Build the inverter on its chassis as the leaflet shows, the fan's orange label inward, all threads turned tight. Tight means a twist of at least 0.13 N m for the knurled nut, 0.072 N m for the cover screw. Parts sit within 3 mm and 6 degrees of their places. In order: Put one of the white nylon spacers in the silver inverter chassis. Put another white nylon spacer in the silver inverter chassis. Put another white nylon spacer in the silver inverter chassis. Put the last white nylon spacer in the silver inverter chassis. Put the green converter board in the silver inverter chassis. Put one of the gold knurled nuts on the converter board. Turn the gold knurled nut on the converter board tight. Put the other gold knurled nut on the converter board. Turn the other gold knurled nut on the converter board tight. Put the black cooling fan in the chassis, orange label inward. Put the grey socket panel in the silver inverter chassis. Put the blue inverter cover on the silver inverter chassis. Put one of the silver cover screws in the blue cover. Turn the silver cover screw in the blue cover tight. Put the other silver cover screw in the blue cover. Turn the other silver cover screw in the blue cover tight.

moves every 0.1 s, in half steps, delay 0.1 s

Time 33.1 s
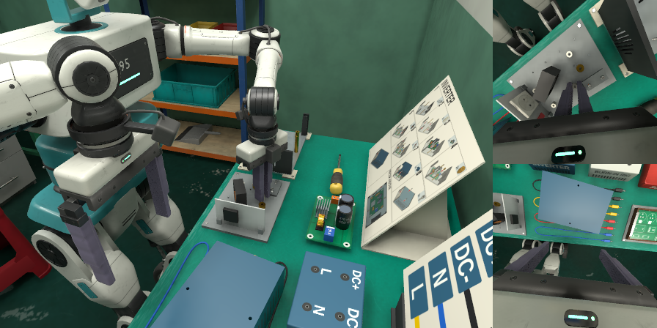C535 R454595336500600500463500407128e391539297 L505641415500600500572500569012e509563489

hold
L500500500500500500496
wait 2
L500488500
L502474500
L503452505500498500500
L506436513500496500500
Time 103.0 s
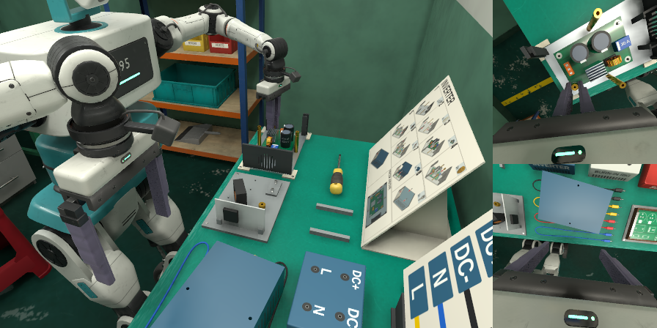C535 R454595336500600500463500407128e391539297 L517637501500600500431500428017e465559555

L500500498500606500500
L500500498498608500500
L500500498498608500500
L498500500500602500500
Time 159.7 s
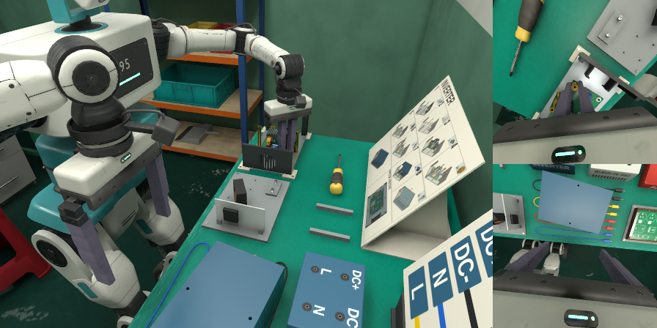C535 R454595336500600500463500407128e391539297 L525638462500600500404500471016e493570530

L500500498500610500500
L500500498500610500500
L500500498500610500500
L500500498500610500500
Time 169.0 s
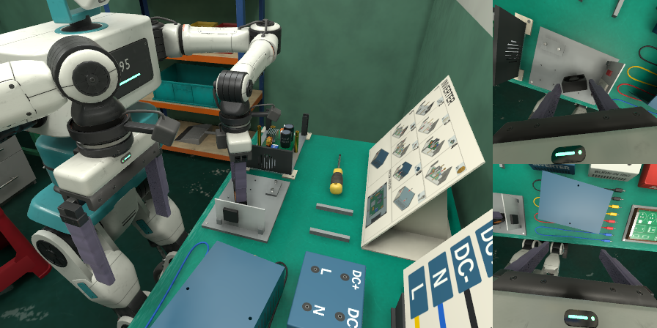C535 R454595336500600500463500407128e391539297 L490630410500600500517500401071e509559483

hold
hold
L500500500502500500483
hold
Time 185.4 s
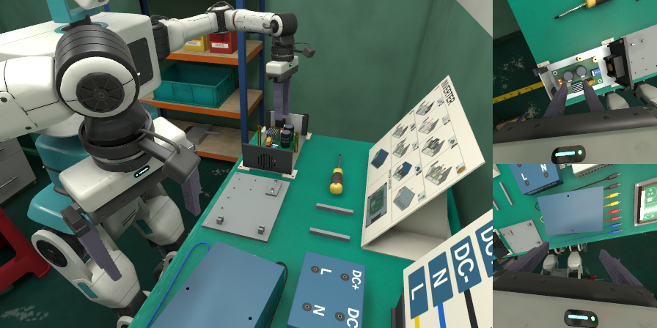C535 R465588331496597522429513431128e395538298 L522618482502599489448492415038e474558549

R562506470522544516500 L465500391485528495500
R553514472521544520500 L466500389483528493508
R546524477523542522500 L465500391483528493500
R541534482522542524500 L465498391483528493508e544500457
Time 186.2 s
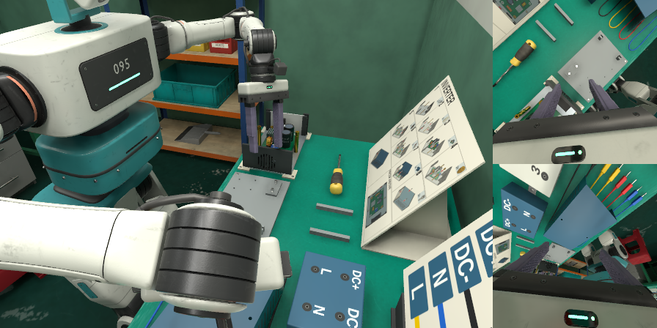C535 R485600323489581558401494491128e418544303 L507617434504594467416485447070e493559532

R508562499520536528500 L467498393484526487500e538510431
R506558503516530523500 L465498393484526485508e536504429
R502546502512522516500e510526504 L465498391484526485500
R500528500508514511500 L467496391484526485508
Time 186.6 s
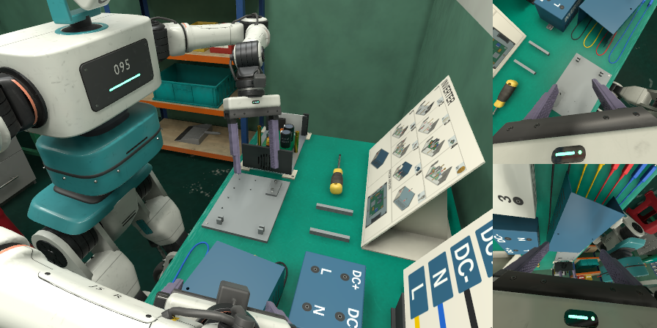C535 R487613323491570571405474514128e424555305 L500617410505590456406490467086e502561517

R500510500 L465496393484526485500
R500506500500502502500 L465500393484524485509
L467498391485524483500
L467498393485524481508
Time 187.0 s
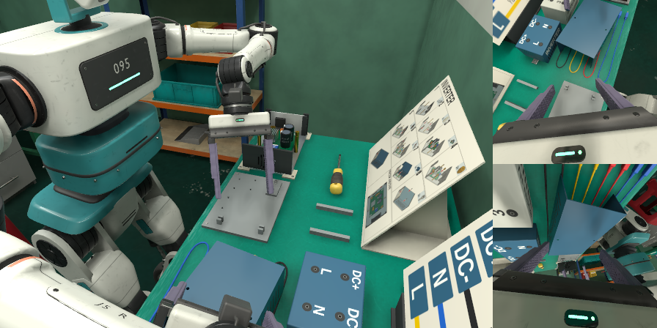C535 R487615323491568573406469518128e425557305 L493616385506584445401498487103e508563498

L467498393485524481500
L467496393485522479508
L467496391485522479500e490504413
L467498393485522479506
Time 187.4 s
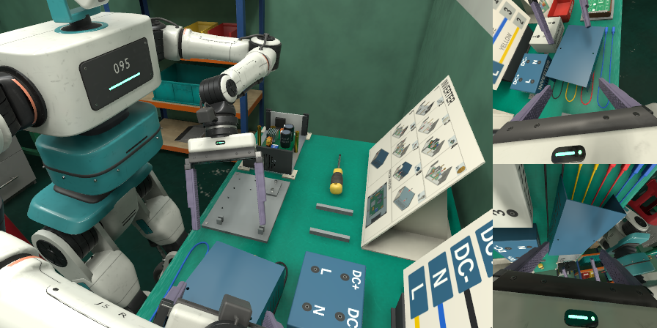C535 R487615323491568573406469518128e425557305 L486616362507577436401513504119e508566477

L470496402485520479500
L474496415487516482503
L482498436490512486500
L490500460493506491500
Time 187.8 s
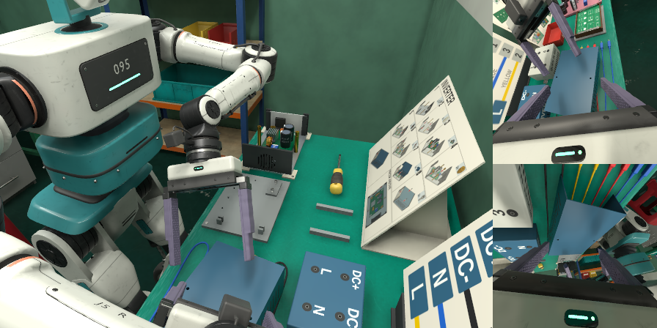C535 R487615323491568573406470518128e425557305 L479615341508569428405528516128e504567460

L499500482
hold
L502500500500500500500
hold
R500502500 L502502500
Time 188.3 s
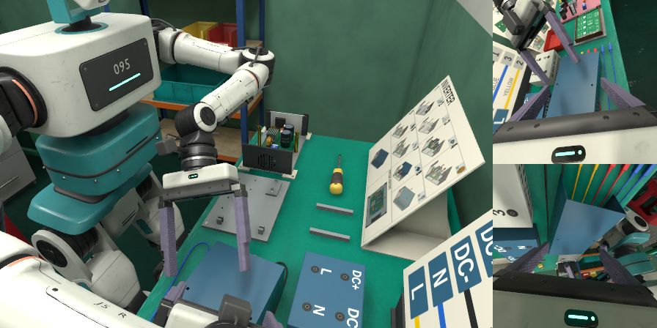C535 R487615323491568573406470518128e425557305 L479615337508568427406531517128e503568456

R500512502 L504512501
R498526502 L504528499
R495540503 L505542497
R493548503 L505548497
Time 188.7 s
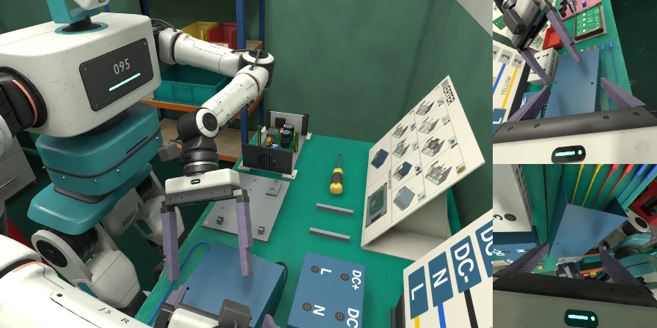C535 R486619324491568573406469518128e425558305 L479619337509568427406531517128e502570456

R489534506 L511532496
R485514508 L517514493
R482502509 L518504491e501488496
R484500510 L516502490e501490496
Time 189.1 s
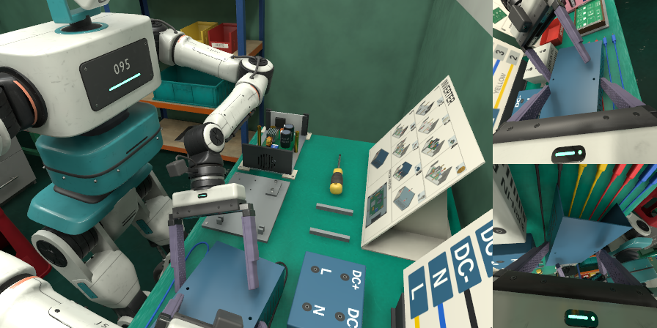C535 R484625325492568573406470518128e423561304 L482625336508568427406530518128e502574456

R484500510502498500500 L519498493
L521498495498496498500
L521496495
hold
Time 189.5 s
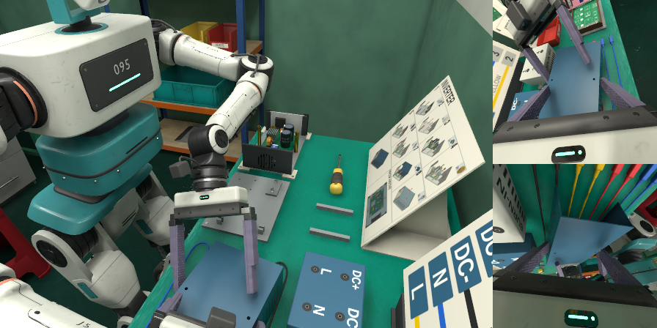C535 R483625325495569572406472520128e419560302 L481626335505568427406528520128e502572455

R487498506 L521494495
R487490506 L521486495
R489478508 L521474495
R489460508 L521456497
R489442508 L521436497
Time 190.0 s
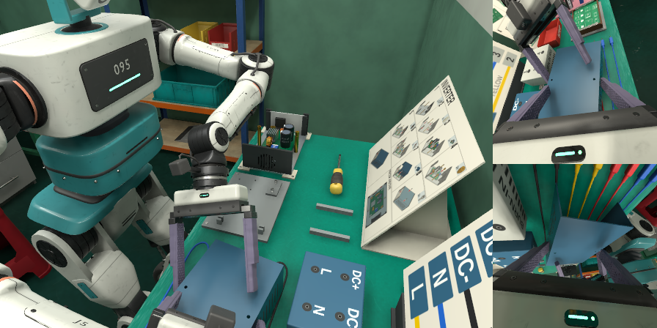C535 R484623325495569572406472520128e418559302 L481624335505569427406528520128e502571455

R487424508 L521420495
R488414510e496460501 L521410497
R492416523 L527410510
R502424539 L534420528497494493500
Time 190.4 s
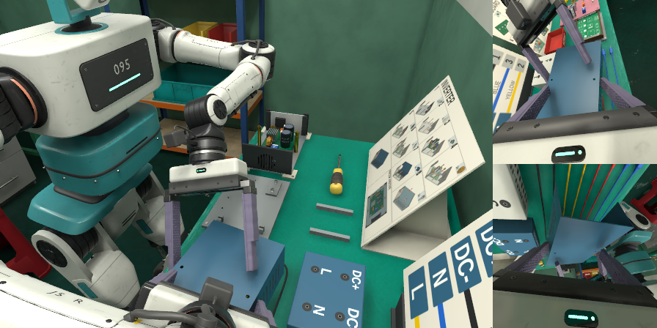C535 R483608325495569572406472520128e416552301 L481609335504569428406528521128e503563455

R512454565505496505500 L544450554497496493500
R520480588506498503500e508500503 L554476576e525486583
R524494599e517492509 L557490586497496495500e523492595
R524498601504496503500 L557494586499498494500
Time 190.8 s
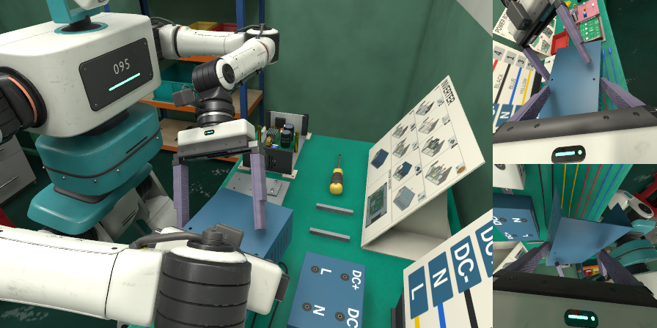C535 R488598337497569572406473522128e416548301 L486598347504569428407529522128e507557467

R524500601504498503500 L557496586
R524500601 L557496586499496494500
R522500601505496505500 L554496588497496493500
R522500601506496503500 L554494588497496493500
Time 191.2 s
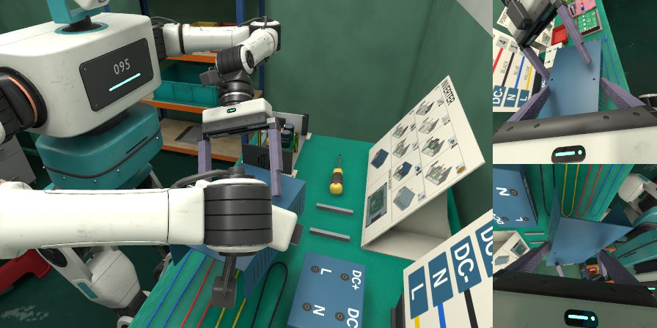C535 R496598356500569573407474524128e421546304 L494598367503569428408530525128e509557488

R524500601506496503500e542496525 L555494586499496494500
R524500601504496503500e548492530 L555494586499496494500
R522500603504496503500e547494532 L554496588499496494500
R522500603504496503500e551496537 L552494588497496493500
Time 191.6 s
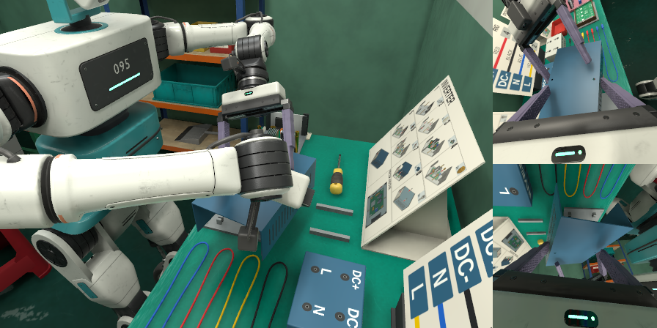C535 R503598376502568573407475526128e429545309 L502598386502569428409531527128e505558510

R522500603504496503500 L552494588497498493500
R524500603504496503500 L552494588
R524500603504498503500 L552494588499496494500
R522500603 L552494588499496494500
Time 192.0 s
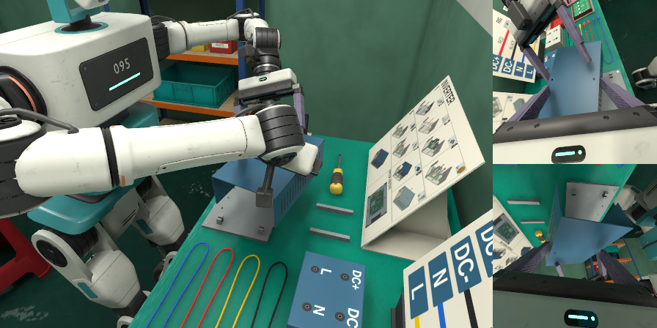C535 R511598396504568573407476528128e439544317 L509598407501570428410531529128e495559529

R522500603504496503500 L552494588497498493500
R521500605504496503500e550502563 L552496588
R522500603504498503500e548500567 L551494585497496493500
R520500601e545504570 L549494583497496493500
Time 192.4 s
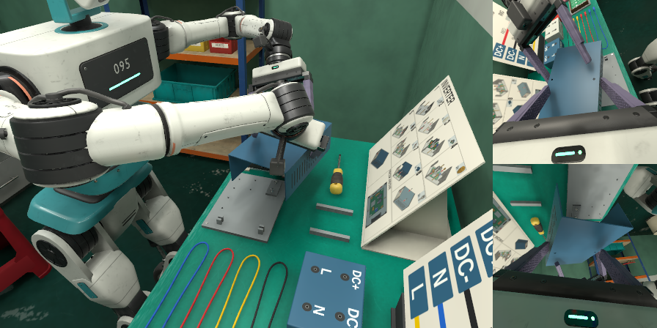C535 R518598416507567574408476530128e449544328 L517599426500570429411532532128e484560542

R516500590504496503500e540508565 L545494572497496493500
R510500577506496501500e530506554 L539494559499496494500
R501500557e520508538 L530494539499496494500
R495500542e512510526 L523494522
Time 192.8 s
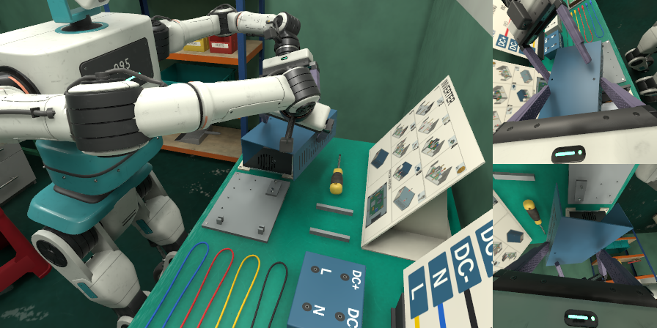C535 R525598433509567574408477532128e456544341 L524599443499570429412533534128e476559548

Re511512518 L517494509
hold
R484498514
hold
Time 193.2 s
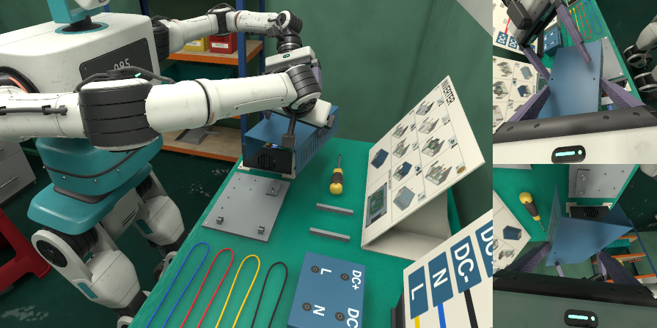C535 R526598436510566574408477532128e458544344 L525599447499571429412533534128e475559549

hold
B500500501
B500500504
B500500507
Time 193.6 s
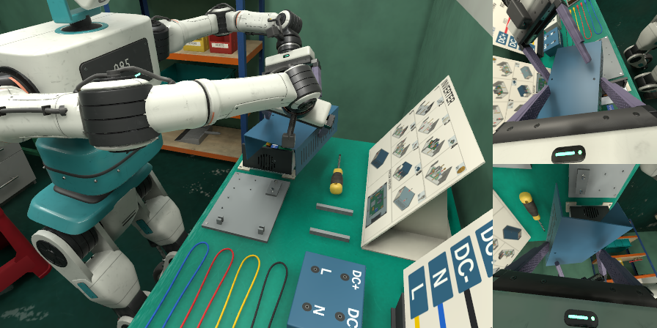C535 R526598436510566574408477532128e458544344 L525599447500571429412533534128e474559549

B500500509
B500500511
B500500513
R484500514501494504500 B500500514
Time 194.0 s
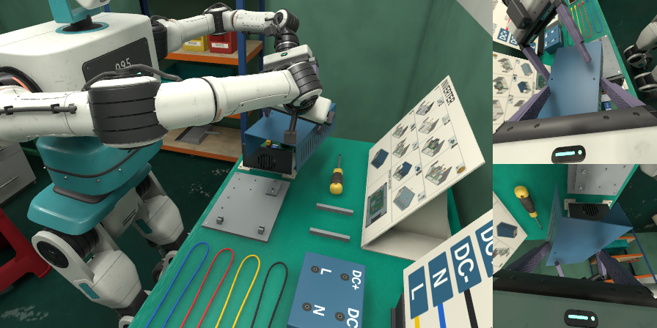C535 R526598440507566575407477529128e460544346 L525599451502571429411533531128e471559551

B500500515
B500500516
B500500517
B500500517
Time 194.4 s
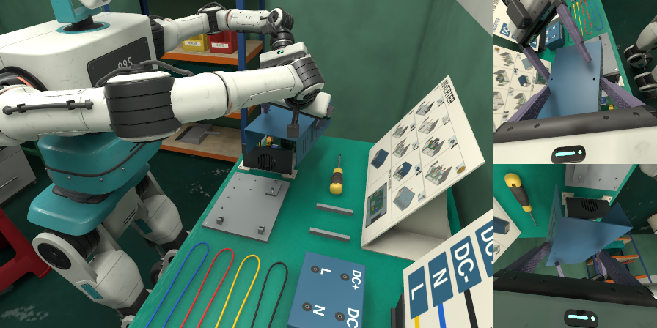C535 R525598446504566575406477525128e464544349 L524599457505571430410533527128e466559555

B500500516
B500500514
B500500513
B500500511
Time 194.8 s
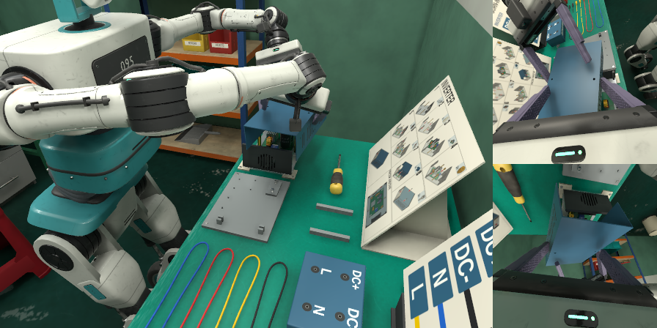C535 R525598452500566575405477521128e468544352 L523599463509571430408533522128e460559558

B500500509
B500500506
B500500504
hold
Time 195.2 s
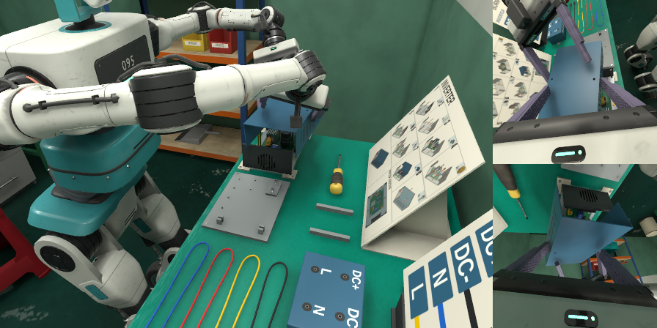C535 R524598456498566575404477518128e470544354 L522599466510571430408533520128e456559559

B500500502
B500500504
B500500508
B500500510
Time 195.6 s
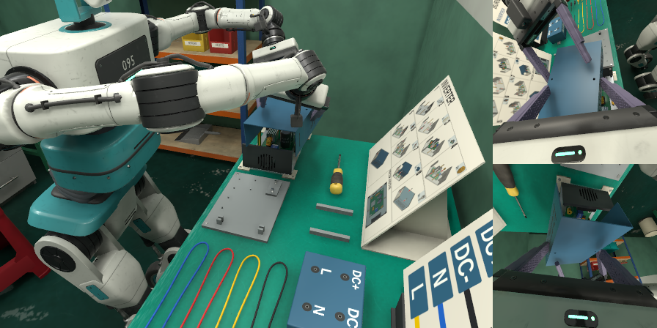C535 R524598457498566575404477517128e471544355 L521599467511571430408533519128e455559560

B500500512
B500500514
B500500516
B500500516
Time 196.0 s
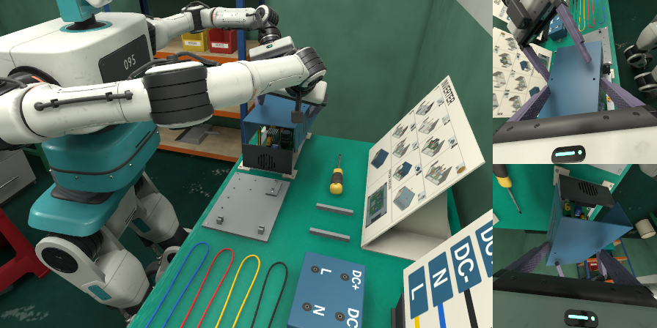C535 R523598462495566575404477513128e474544358 L520599472514571431407533515128e450559562

B500500516
B500500516
L512492498 B500500514
B500500512
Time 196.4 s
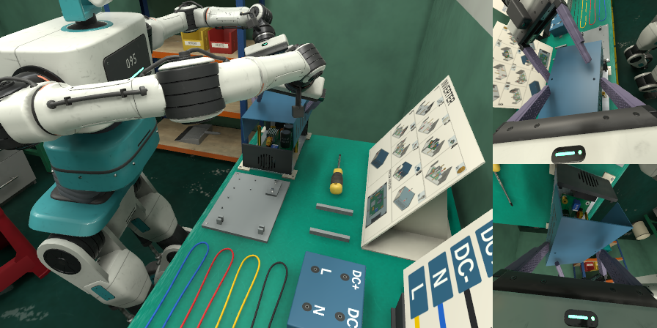C535 R521598468491566574403477509128e477544362 L518599478517571432406533511128e444559564

B500500511
B500500508
B500500505
R480500509
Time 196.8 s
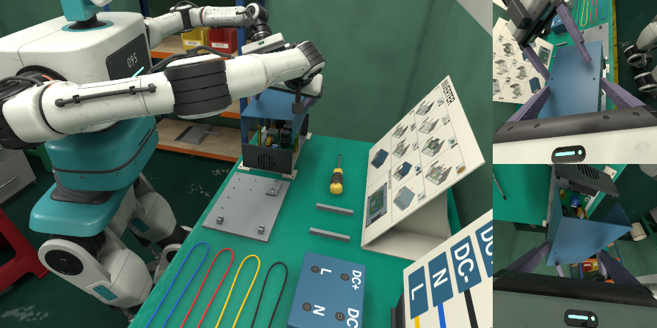C535 R520598472489566574403477506128e480544364 L517599482519571432406533508128e440559566

hold
hold
R491500505500498502500 L506496499498498498500
R483500507501494504500 L512494498499494496500
R480502509 L512496498
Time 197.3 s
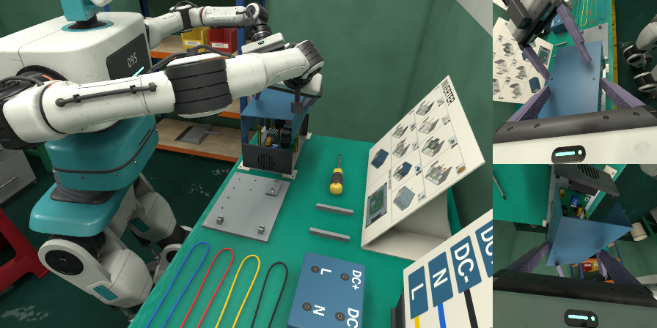C535 R520598472490567574403478507128e480544364 L517599482519571432406533508128e439559566

R480506509501492506500 L512498498
R480508509501492506500 L512502498499494496500
R480508509 L512502498499492496500
R478504509
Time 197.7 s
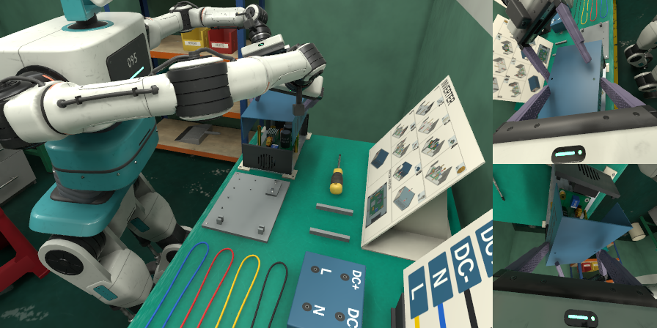C535 R520600472488566574403476505128e480545365 L517600482520571433406533507128e439559566

R478500509501492504500 L512494498497494495500
hold
hold
R478502511503492507500 L510494500499494496500
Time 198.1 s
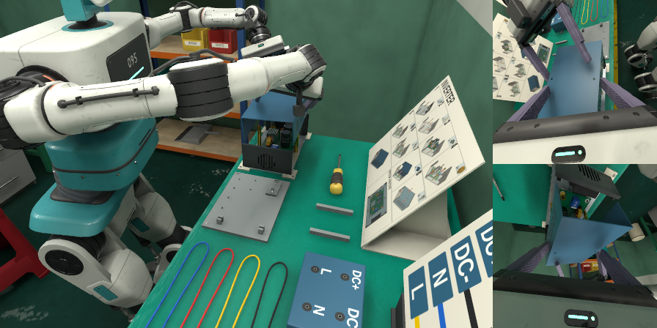C535 R520600472488567574403477505128e480546365 L517601482520571433406532507128e439559566

R478504511 L510496500
R478506511503492507500 L512498500499492496500
R480508509 L512502500
R480510509 L512504498499494496500
